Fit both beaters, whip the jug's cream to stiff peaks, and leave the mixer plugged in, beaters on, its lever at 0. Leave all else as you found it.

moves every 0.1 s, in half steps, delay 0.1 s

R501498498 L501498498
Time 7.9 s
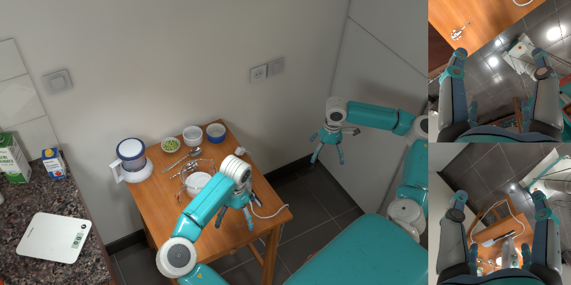C548 R598821522500600500422500438126t500427623i572500623m500572623r428500623e667777502 L511800444500600500578500563126t500573623i573500623m500427623r427500623e471757385

B502500497
B506500488
L500498500 B511500474
R504498501 L502498501 B517499460
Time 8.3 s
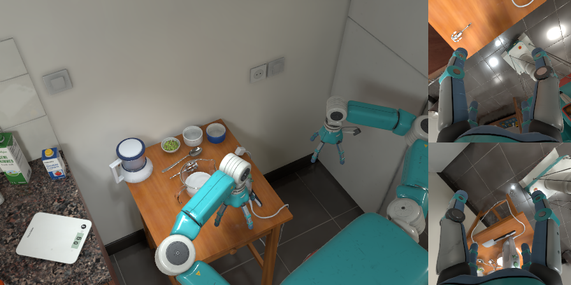C548 R601821524500600500420500440126t500427623i572500623m500572623r428500623e669777501 L511800449500600500580500560126t500573623i573500623m500427623r427500623e470757390

B523497451
R501498503 L501498504 B527496444
B531494441
B534492442
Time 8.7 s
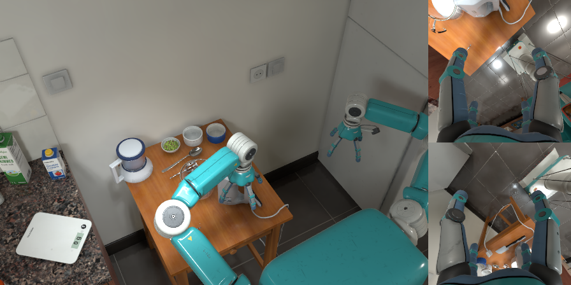C548 R619820527500600500411500455126t500427623i572500623m500572623r428500623e680777495 L518800468500600500589500546126t500573623i573500623m500427623r427500623e467757413

R500500500 B535490445
B536488444
B535486446
B534484451
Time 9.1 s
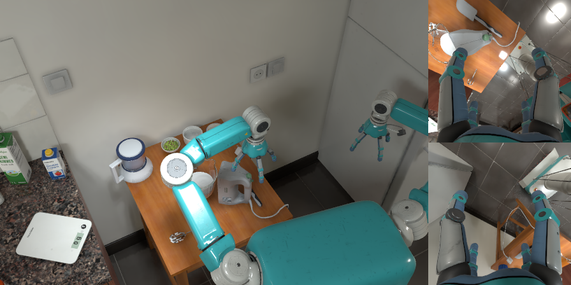C548 R642820529500600500403500477126t500427623i572500623m500572623r428500623e694777483 L530799495500600500597500524126t500573623i573500623m500427623r427500623e468757453

B531482456
B528480464
L501498498 B525478473
R500496500 B522477484
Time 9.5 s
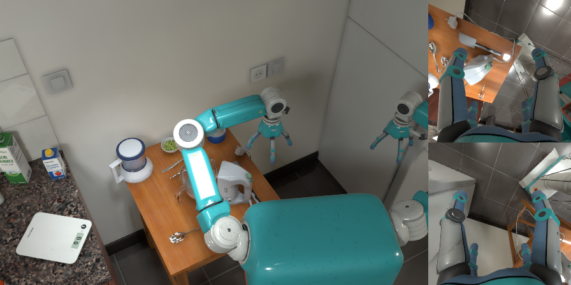C548 R661821526500600500400500495126t500427623i572500623m500572623r428500623e704777471 L545800514500600500600500505126t500573623i573500623m500427623r427500623e476757486

B517476495
R498496499 B511475507
L498496493
hold
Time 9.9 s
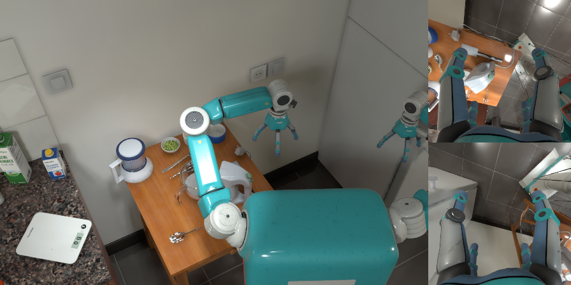C548 R665821528500600500400500500126t500427623i572500623m500572623r428500623e706777468 L548800520500600500600500501126t500573623i573500623m500427623r427500623e481757499

hold
hold
hold
hold
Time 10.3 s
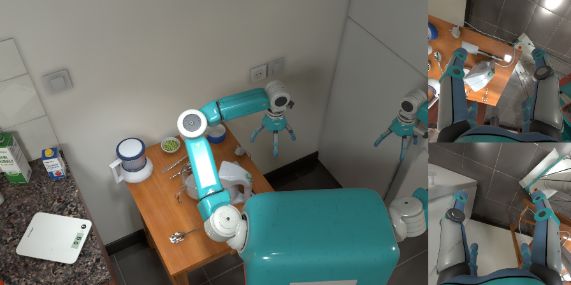C548 R663820529500600500400500498126t500427623i572500623m500572623r428500623e705777471 L547800519500600500600500502126t500573623i573500623m500427623r427500623e479757496

hold
hold
L487504502500502500500t500492500i491500500m500509500r509500500 B500500500
L470514509501506498500t500488500i488500500m500512500r512500500
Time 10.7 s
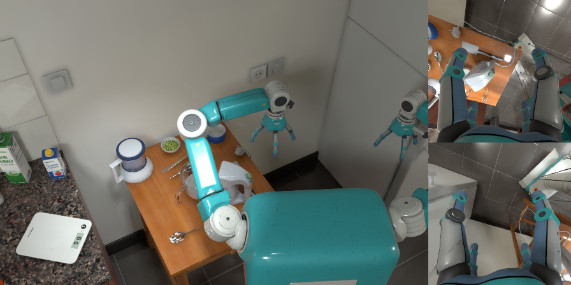C548 R663821529500600500400500498126t500427623i572500623m500572623r428500623e705777471 L547800520500600500600500502126t500573623i573500623m500427623r427500623e479757496

L451526514501510496500t500489500i489500500m500511500r511500500
L433536527500512494500t500491499i490500499m500510499r510500499
R497500503 L411550535500514494500t500494500i489500500m500511500r511500500
L401554535500516494500t500495500i489500500m500511500r511500500
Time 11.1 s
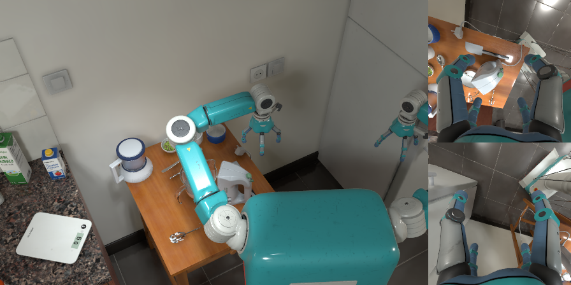C548 R664821528500600500400500498126t500427623i572500623m500572623r428500623e705777470 L535807524503600500600497494103t500559623i558500623m500442623r442500623e470762495

L397554534501516496500t500495500i488500500m500512500r512500500
L397556539501514496500t500494500i488500500m500512500r512500500
L397558539501510498500t500492500i488500500m500512500r512500500
L397558539501508498500t500491500i488500500m500512500r512500500e452532468
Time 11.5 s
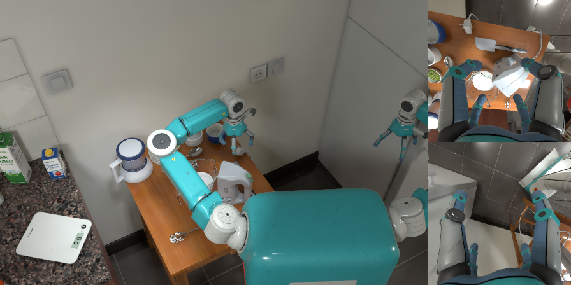C548 R663821529500600500400500498126t500427623i572500623m500572623r428500623e705777471 L512820533507600499598493483083t500552623i544500623m500456623r456500623e454772489

L398556537501508498500t500491500i488500500m500512500r512500500e461524471
R501496496 L400556537501508498500t500492500i488500500m500512500r512500500
L397556539501508498500t500488500i488500500m500512500r512500500
L397556539501508498500t500488500i488500500m500512500r512500500
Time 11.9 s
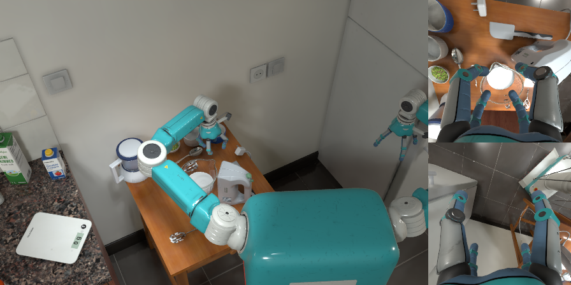C548 R663820529500600500400500498126t500427623i572500623m500572623r428500623e705777471 L490833542509600499597491478059t500541623i531500623m500469623r469500623e445778483

L397556539501508498500t500488500i494500500m500506500r506500500
L399558539501508498500t500487500i495500500m500505500r505500500
L407562535501506498500t500495499i494500498m500506498r506500498
L418566528501504498500t500488494i479500490m500521490r521500490
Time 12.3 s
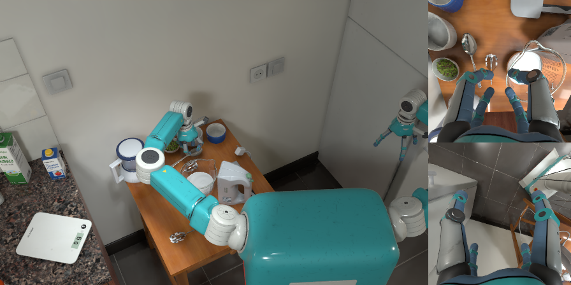C548 R663820529500600500400500498126t500427623i572500623m500572623r428500623e705777471 L466848552511599498595489472033t500525623i521500623m500479623r479500623e443788482

L448570517502504501500t500497499i498500499m500502499r502500499
L477570505502502501500t500489496i488500494m500512494r512500494
L494554498t500503503i510500504m500490504r490500504
L499534497t500501501i501500501m500499501r499500501
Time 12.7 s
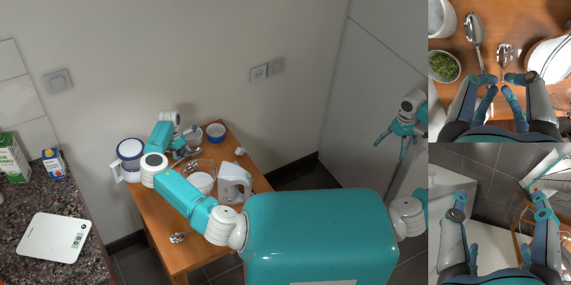C548 R663821529500600500400500498126t500427623i572500623m500572623r428500623e705777471 L458863554512599498595488471014t500517620i511500619m500489619r489500619e445796484

L501516498t500504503i510500504m500490504r490500504
hold
L501498498i505500502m500495502r495500502
hold
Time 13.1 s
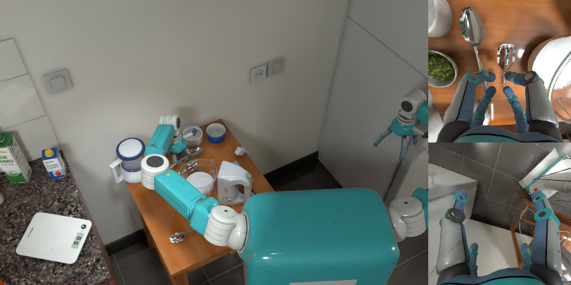C548 R663820529500600500400500498126t500427623i572500623m500572623r428500623e705777471 L458865554512599498595489471027t500521623i519500622m500481622r481500622e445797484

hold
hold
hold
L501494496
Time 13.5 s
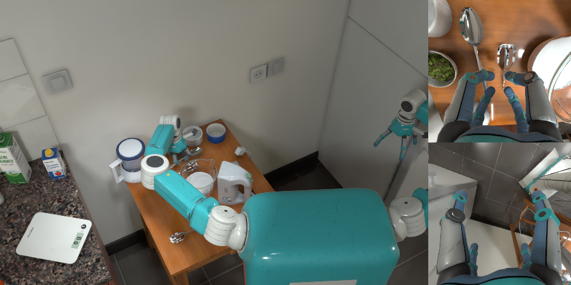C548 R663821529500600500400500498126t500427623i572500623m500572623r428500623e705777471 L459865554511599498595489471028t500521623i520500623m500480623r480500623e445797484

hold
hold
hold
L498506493500502500500
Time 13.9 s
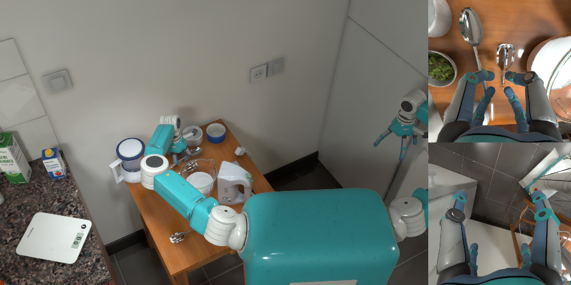C548 R663821529500600500400500498126t500427623i572500623m500572623r428500623e705777471 L459865554511599499595489471028t500521623i520500623m500480623r480500623e444797484

L496518486
L495530477498504499500
L493538475
L497540478500504500500
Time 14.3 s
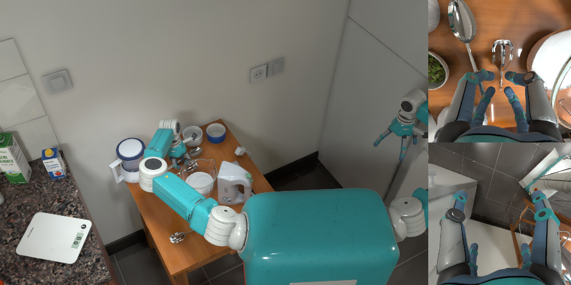C548 R663820529500600500400500498126t500427623i572500623m500572623r428500623e705777471 L458870550512599497594488469028t500521623i520500623m500480623r480500623e443798482

L499538485
L501530490
L504522495
L503510499
